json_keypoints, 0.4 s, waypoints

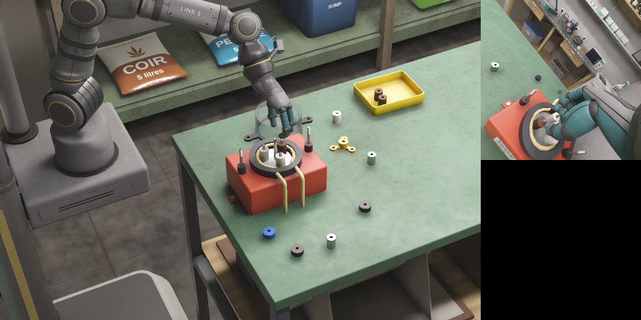R 419 -276 146, 0 0 -100, 10 -99 0, 27, tips 13 19 105, 20 59 105, 5 59 106. Base. Camera -146 -1448 1173, 29 70 -65, 91 -41 -5
{"arm": {"points": [419.2, -276.0, 265.9, 416.6, -252.6, 145.9, 421.5, -299.4, 145.8], "thumb": [12.6, 19.4, 105.0], "index": [19.8, 58.8, 105.2], "middle": [5.2, 59.3, 105.7]}, "base": [0.0, 0.0, 0.000]}

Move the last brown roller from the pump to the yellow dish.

{"arm": {"points": [424.1, -275.5, 218.3, 421.0, -252.0, 98.2, 427.2, -299.2, 98.3], "thumb": [12.7, 19.1, 105.0], "index": [19.8, 59.3, 104.9], "middle": [5.2, 59.4, 105.7]}}
